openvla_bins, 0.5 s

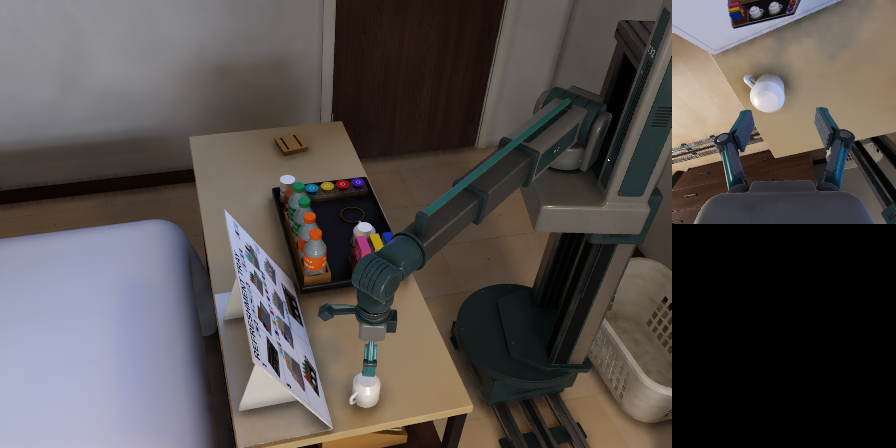R 68 269 1404, -3 75 66, 4 -66 75, 78. Base. Camera 1225, 4 -75 -66

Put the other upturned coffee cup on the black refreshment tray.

128 142 129 127 126 126 206 128 128 128
